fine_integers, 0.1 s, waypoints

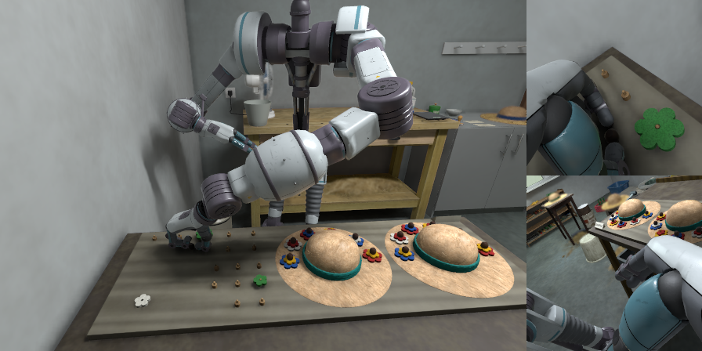R 222 -175 202, -69 37 -62, 51 86 -4, 119, tips 21 -14 152, 30 130 154, 6 130 155. L 652 -164 17, -13 -6 -99, -16 99 -4, 13, tips 24 -34 133, 26 -81 135, 9 -55 93. Base. Camera 1189 247 541, -86 -30 -41, -32 95 -1
22231,-17460,20204,-6139,-21650,-2370,11900,2128,-1358,15191,2992,12959,15360,576,13027,15451,65212,-16407,1732,2317,-30008,732,1334,2448,-3430,13324,2585,-8145,13517,884,-5463,9314,0,0,0

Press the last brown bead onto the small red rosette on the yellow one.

22286,-17498,20166,-6139,-21650,-2373,11900,2125,-1353,15192,2996,12954,15362,572,13023,15453,65228,-16454,1800,2397,-29999,703,575,2448,-3928,13323,2695,-7552,13519,885,-5465,9326,58,1,1
